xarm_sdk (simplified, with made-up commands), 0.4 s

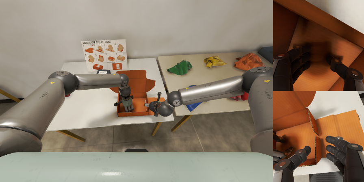R 472 -109 104, 52 16 -84, -5 -98 -21, 34, tips 0 -27 145, 23 25 146, 0 25 146, -23 25 147. L 504 72 20, 0 0 -100, 91 42 -1, 35, tips 0 26 144, 23 -26 146, 0 -26 146, -23 -26 146. Base. Head 0 54. Camera 122 -2 776, 58 0 -81, 0 -100 0
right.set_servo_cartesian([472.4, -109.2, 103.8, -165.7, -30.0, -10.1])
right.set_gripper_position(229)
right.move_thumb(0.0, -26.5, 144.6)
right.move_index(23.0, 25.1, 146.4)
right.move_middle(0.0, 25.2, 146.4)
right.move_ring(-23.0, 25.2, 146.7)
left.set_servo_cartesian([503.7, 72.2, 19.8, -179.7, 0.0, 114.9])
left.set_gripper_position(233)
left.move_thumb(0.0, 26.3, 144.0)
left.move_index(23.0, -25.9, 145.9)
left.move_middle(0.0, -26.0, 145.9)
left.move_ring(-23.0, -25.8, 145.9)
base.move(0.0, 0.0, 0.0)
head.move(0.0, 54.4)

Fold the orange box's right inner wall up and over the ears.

right.set_servo_cartesian([481.6, -127.1, 141.4, -160.2, -15.3, -29.5])
right.set_gripper_position(170)
right.move_thumb(0.0, -20.5, 143.5)
right.move_index(23.0, 21.2, 145.3)
right.move_middle(0.0, 21.3, 145.3)
right.move_ring(-23.0, 20.7, 145.6)
left.set_servo_cartesian([502.2, 73.2, 4.1, -179.3, -0.1, 115.0])
left.set_gripper_position(132)
left.move_thumb(0.0, 22.8, 144.2)
left.move_index(23.0, -23.5, 146.1)
left.move_middle(0.0, -23.6, 146.1)
left.move_ring(-23.0, -23.5, 146.1)
